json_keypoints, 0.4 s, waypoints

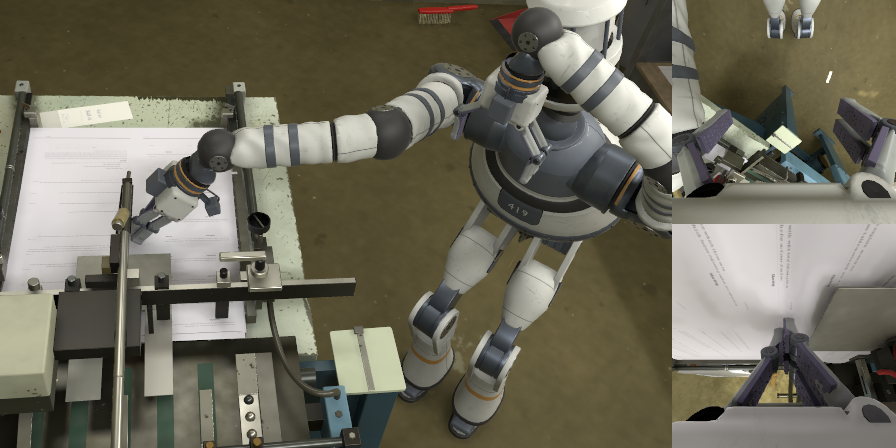R 631 -483 839, 44 -43 -79, 70 71 1, 0. L 279 -35 1068, 0 0 -100, 0 100 0, 120. Camera 1240 228 1863, -61 -33 -72, -58 80 13
{"right": {"points": [578.6, -431.9, 933.6, 624.3, -490.1, 838.6, 638.4, -475.8, 838.7]}, "left": {"points": [278.5, -34.8, 1188.2, 278.5, 35.1, 1068.1, 278.7, -104.9, 1068.3]}}

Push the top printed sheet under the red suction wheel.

{"right": {"points": [541.8, -418.5, 940.1, 597.3, -464.7, 843.8, 608.0, -447.3, 843.7]}, "left": {"points": [278.8, -34.9, 1188.2, 278.8, 35.0, 1068.1, 279.0, -105.0, 1068.2]}}
